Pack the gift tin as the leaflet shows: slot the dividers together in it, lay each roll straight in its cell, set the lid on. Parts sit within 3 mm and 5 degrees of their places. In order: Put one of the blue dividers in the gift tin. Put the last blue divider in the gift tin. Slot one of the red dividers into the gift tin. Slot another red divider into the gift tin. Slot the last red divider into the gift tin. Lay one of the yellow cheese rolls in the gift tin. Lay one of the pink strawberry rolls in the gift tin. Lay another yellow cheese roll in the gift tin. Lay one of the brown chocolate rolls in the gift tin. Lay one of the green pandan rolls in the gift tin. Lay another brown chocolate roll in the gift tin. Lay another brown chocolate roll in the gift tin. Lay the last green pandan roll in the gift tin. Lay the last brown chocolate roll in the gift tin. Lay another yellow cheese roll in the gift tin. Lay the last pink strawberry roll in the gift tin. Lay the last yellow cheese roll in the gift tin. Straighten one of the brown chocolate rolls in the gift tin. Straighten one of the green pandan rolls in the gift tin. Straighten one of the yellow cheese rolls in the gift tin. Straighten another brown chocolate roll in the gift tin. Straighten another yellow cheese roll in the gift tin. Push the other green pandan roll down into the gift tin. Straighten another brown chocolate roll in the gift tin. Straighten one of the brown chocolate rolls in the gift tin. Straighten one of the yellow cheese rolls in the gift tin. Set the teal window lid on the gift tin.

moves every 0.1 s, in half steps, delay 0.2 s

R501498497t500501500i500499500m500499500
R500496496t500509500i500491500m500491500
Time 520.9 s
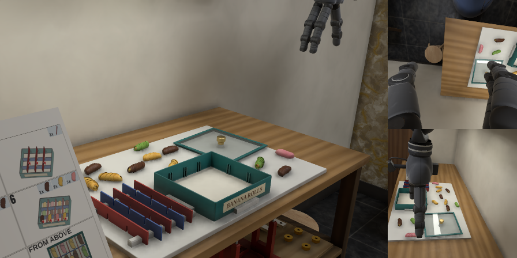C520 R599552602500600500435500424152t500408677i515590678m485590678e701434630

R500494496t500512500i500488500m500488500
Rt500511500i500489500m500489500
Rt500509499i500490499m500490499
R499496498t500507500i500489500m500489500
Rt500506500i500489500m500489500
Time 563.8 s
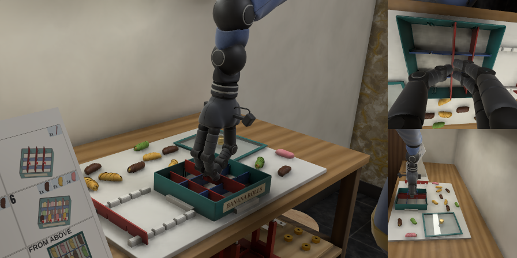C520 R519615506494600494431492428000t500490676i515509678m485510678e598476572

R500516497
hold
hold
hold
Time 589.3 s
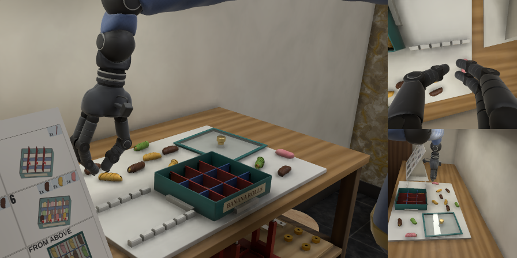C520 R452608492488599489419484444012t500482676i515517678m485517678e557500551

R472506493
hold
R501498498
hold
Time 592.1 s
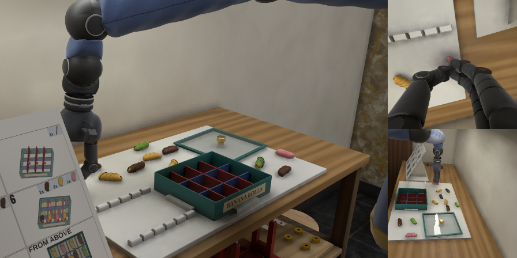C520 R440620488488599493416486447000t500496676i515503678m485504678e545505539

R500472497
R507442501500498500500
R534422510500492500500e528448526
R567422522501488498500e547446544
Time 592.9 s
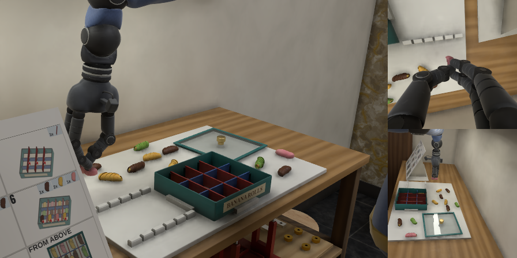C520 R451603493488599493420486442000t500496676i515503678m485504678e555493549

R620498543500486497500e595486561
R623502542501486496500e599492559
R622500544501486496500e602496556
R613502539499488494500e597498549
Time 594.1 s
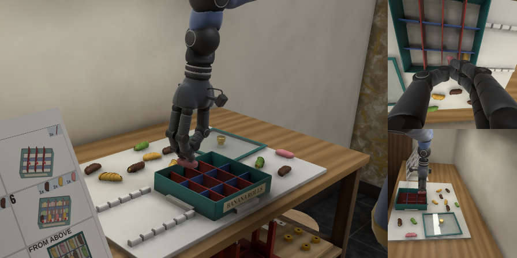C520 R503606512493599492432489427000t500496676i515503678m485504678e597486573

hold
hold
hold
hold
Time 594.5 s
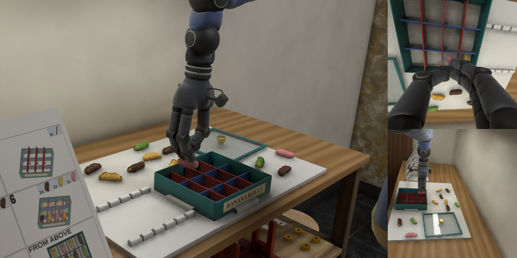C520 R504606512493599493433490427000t500496676i515503678m485504678e597485573

hold
R500524497
R500548497
R501558498
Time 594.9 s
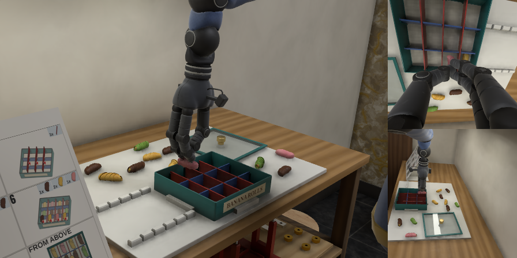C520 R503606512493599493433490427000t500496676i515504678m485504678e597485573

R500550500
R501528498e502518501
R501508496e502506501
Re502500501
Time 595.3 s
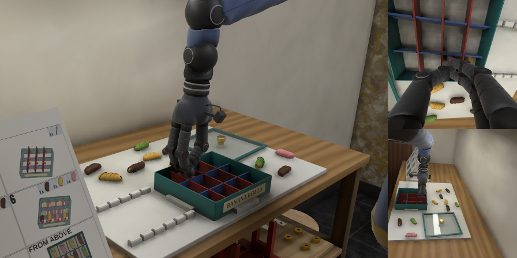C520 R503617512493599492433490427000t500496676i515504678m485504678e595493573

hold
hold
Rt500509495i500491496m500492496
Rt500500498i500499498m500500498
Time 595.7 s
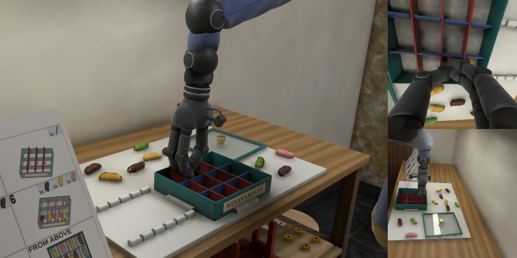C520 R503618512493599493433490427000t500497676i515504678m485504678e595493573

Rt500491500i500507500m500507500
Rt500489501i500510500m500509501
Rt500488502i500511501m500510502
Rt500490502i500507501m500510502
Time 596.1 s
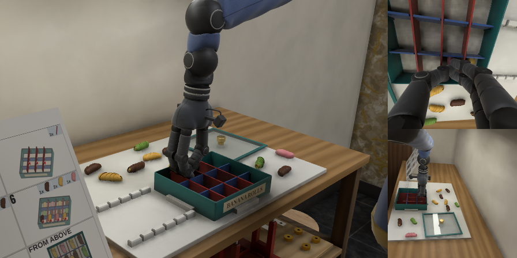C520 R503618512493599493433490427000t500495675i515504677m485505677e595493573

Rt500490503i500507502m500510502
Rt500490503i500507502m500510502
Rt500490503i500508502m500511503
R501504498t500489503
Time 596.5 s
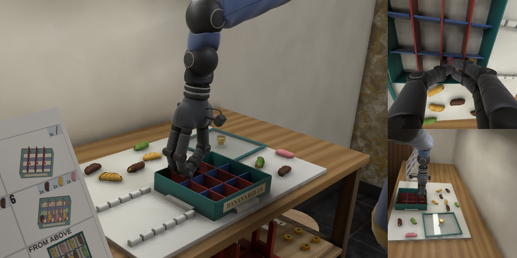C520 R503618512493599493433490427000t500489675i515510677m485509676e595493573

Rt500489504i500508503m500511504
Rt500488504i500508503m500511504
Ri500508503m500511504
Rt500487504i500508503m500512504
R500502497t500487505i500508503
R500500497t500486505i500509503m500512504
R501498498i500509503
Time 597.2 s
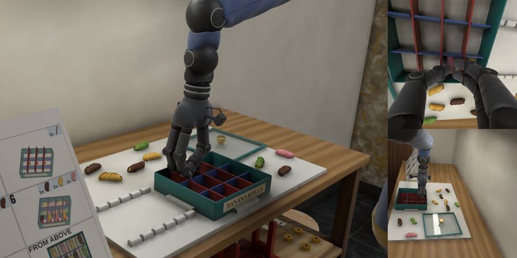C520 R503617512493599493433490427002t500487675i515512677m485512677e595492573

R501498498i500509503m500512504
R501496498t500487504i500508503m500512504
R501492498t500484504i500510503m500514504
R503484497t500484503i500510502m500514503
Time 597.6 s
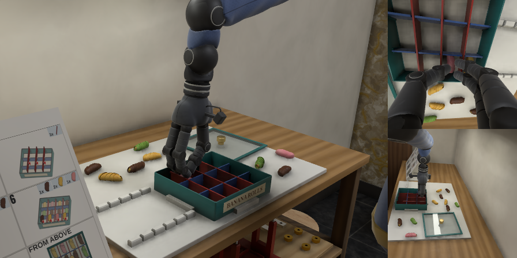C520 R503616512493599493433490427007t500485677i515514678m485514678e595492573

R503478497
R501468498i500502500
R502462501t500494501i500495498m500494498
R501470498t500507499i500493498m500490498
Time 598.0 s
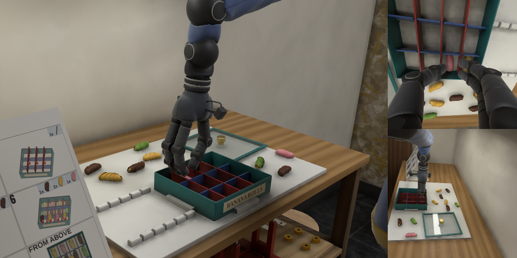C520 R503613512493599493433490427030t500473679i515524680m485527681e596490573

Rt500511497m500490497
Rt500511497
Rm500497499
R497498497500494500500
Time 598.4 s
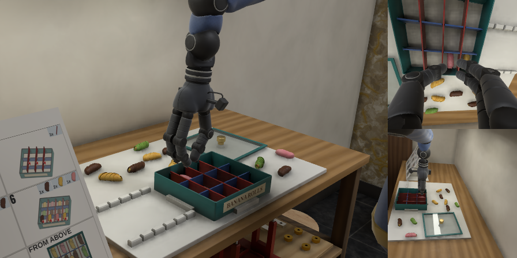C520 R504608512493599493433490427018t500477678i515518679m485518679e597487573

R483498499500464500500e485488493
R469498500500434500500t500501500e467478483
R460496501500416500500
R460498498501412498500
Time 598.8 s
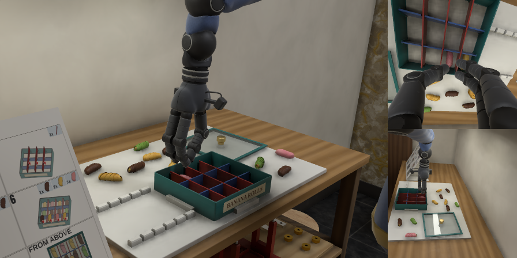C520 R501608512494599491446490416013t500481676i515517679m485517678e595486573

R464498499503412500500
R464498499502410501500e443472466
R464496499500410500500e443466463
R463496498501410498500e441464459
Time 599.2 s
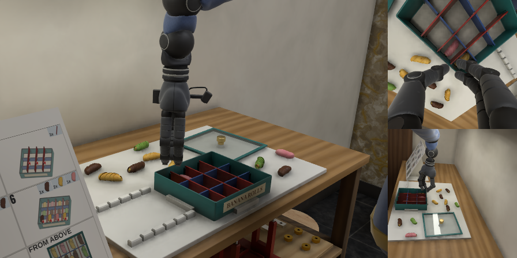C520 R493609513501600490506490401013t500482676i515517679m485517678e585481567

R463498498503412500500e439468455
R464498499503412500500e440470453
R464496499501410498500e443466450
R464498499501410498500e442468447
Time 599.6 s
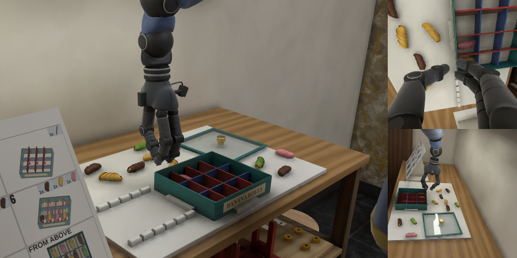C520 R486609513507600493565490425012t500482676i515517678m485516678e572474558

R464498499502412501500e445470447
R464498499503412500500e448470447
R466498498501412498500e451470444
R464496496501410498500e452470442
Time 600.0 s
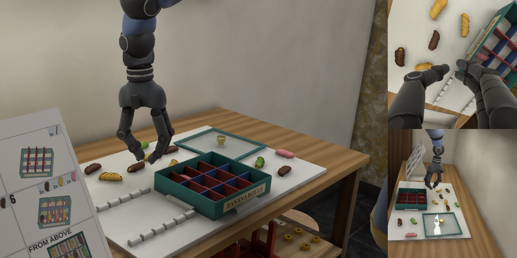C520 R479609513510599499597490480012t500482676i515517678m485516678e560466547

R466498498501410498500e459470446
R466496500501410498500e461472447
R467498499501412498500e465474448
R464498499501410498500e474492466
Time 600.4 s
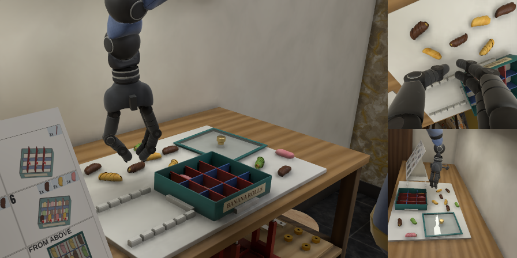C520 R471609513510599506589488544012t500482676i515517678m485516678e551459535

R466500498501410498500e481504479
R466500500501412498500e483502480
R464502499501418498500e489514494
R467502496501430498500e495536512
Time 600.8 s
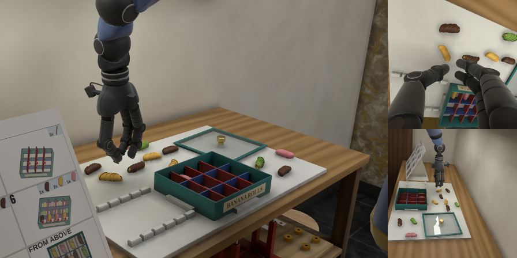C520 R464609514505599512544487589012t500482676i515517678m485516678e545455527

R481502497500458500500e500534518
hold
hold
hold
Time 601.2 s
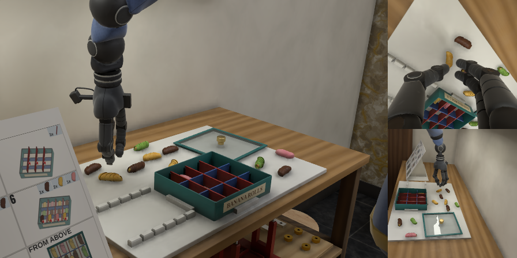C520 R458610514501599513505487599012t500482676i515517678m485516678e544459528

hold
R498502499i500498500
R498520499500498500500t500502499i500498499m500499499e494536511
R498538496500496500500t500506498i500495498m500496499e493562521
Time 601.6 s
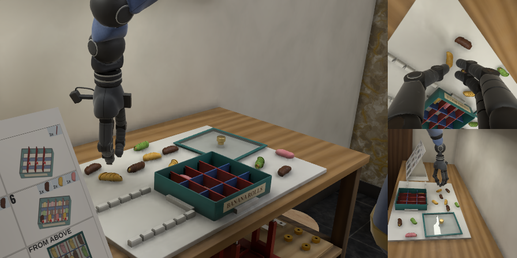C520 R458610514501599513505487599012t500482676i515517678m485516678e544459528

R500546497500496500500t500502499i500498499m500499499e495578527
R498540499t500505498i500495498m500496499e498572524
R501524498t500508497i500492498m500493498e497546513
Rt500510496i500491497m500492497e496520502
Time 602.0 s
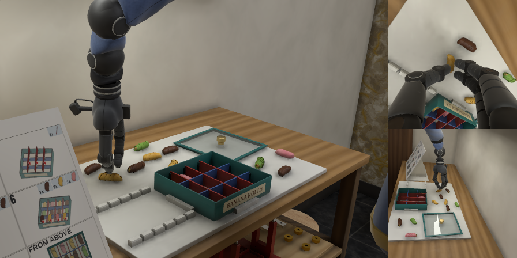C520 R458618514501599513503487599006t500486675i515514677m485514677e544468532

Rt500497503i500502502m500501502
Rt500496502i500503501m500502501
Rt500501500i500499500m500499500
Rt500510496i500492497m500492497
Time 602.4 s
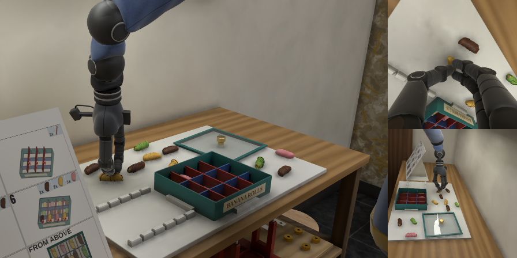C520 R458620514500599513503487599000t500490674i515509676m485510676e544473533

hold
R500498497
Rt500505498i500495499m500495499
Rt500505498
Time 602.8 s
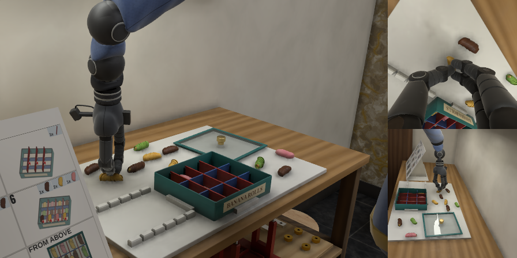C520 R458620514500599513503487599000t500495673i515506675m485506675e544473534

hold
Rt500506498i500495498m500495498
Ri500494498
hold
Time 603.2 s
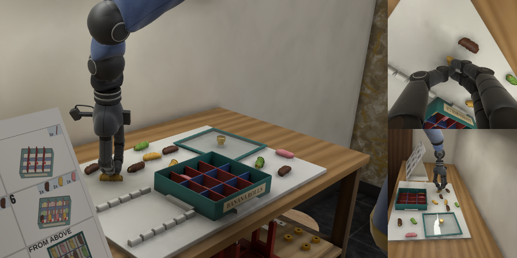C520 R458620514500599513503487599000t500496673i515505676m485505676e544473534

Rm500495498
Rt500506497m500494498
R500494497501502498500
R500474497501516498500i500494497
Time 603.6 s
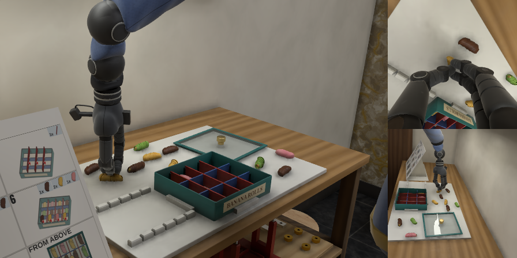C520 R458620514500599513503487599000t500496673i515505676m485505676e544473534

R501454498502534501500
R507446498502558501500
R514448499500576500500
R522456502501586498500
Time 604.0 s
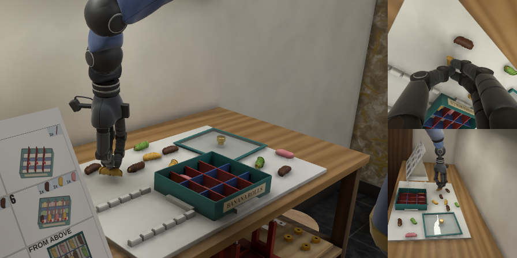C520 R458614514502599514519486597000t500496673i515504676m485504676e544471534

R529464503501586498500
R537474502501586498500
R543480504501588498500e522500523
R546486504501586498500e526496524
